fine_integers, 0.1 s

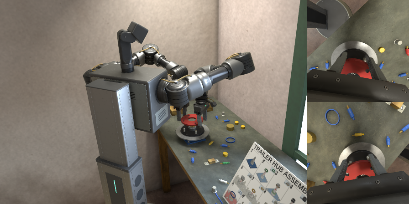R 363 -253 134, 0 -2 -100, -100 5 0, 60. L 369 -115 134, -1 2 -100, 100 -4 -1, 60. Base. Camera -995 -839 971, 75 51 -43, 52 -85 -9
36328,-25279,13411,21615,-22616,300,6020,36928,-11523,13359,-22529,-21568,-121,5974,0,0,0

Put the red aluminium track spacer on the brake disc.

36295,-24690,13464,21798,-22608,-7,5992,36729,-12219,13439,-22638,-21741,8,5948,-19,0,0
